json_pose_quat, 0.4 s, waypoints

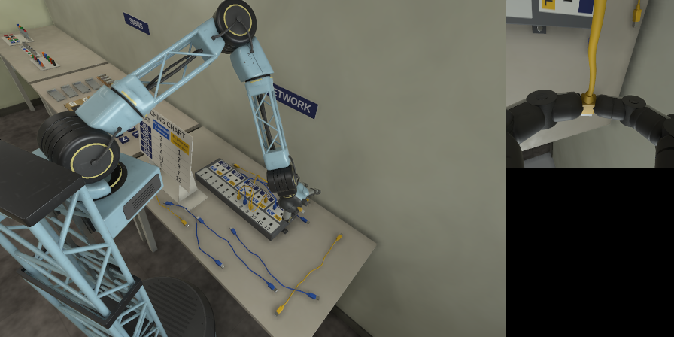R 485 -486 184, 42 -23 -88, 86 -20 47, 8, tips 0 -18 156, 30 98 175, 0 13 158, -30 99 175. Base. Camera -250 -558 1050, 68 26 -69, 41 -91 6
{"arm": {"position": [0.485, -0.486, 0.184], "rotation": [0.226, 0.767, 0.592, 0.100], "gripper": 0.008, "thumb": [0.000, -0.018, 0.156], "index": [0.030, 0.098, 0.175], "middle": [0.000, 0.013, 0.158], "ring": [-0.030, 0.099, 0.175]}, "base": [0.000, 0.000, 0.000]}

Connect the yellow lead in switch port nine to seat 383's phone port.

{"arm": {"position": [0.525, -0.358, 0.247], "rotation": [0.082, 0.826, 0.486, 0.274], "gripper": 0.000, "thumb": [0.000, -0.005, 0.149], "index": [0.030, 0.098, 0.176], "middle": [0.000, -0.009, 0.145]}}
